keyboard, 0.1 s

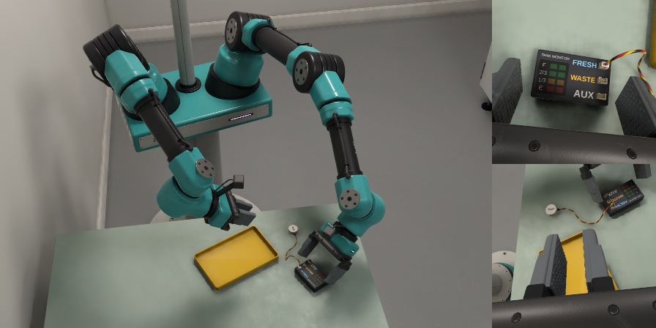R -34 1128 996, 78 59 20, 26 -1 -97, 20. L 141 1272 949, -63 64 -44, -57 1 82, 94. Camera 1312, -2 69 72, 100 3 0

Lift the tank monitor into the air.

L> a1 f5
